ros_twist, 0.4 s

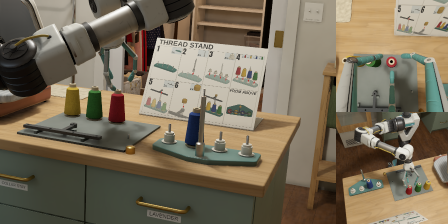R 624 -189 1052, 44 0 -90, -44 -87 -21, 62, tips 0 -37 199, 33 19 199, -32 19 199. Base. Camera -1027 -906 1414, 92 30 -25, 32 -94 6

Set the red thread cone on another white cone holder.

twist: {linear: {x: -0.001, y: 0.001, z: -0.003}, angular: {x: 0.00, y: 0.01, z: 0.01}}
gripper: {position: 0.062}
thumb: {thumb_x: 0.000, thumb_y: 0.000, thumb_z: 0.000}
index: {index_x: 0.000, index_y: 0.000, index_z: 0.000}
middle: {middle_x: 0.000, middle_y: 0.000, middle_z: 0.000}
cmd_vel: {linear: {x: 0.000, y: 0.000}, angular: {z: 0.000}}
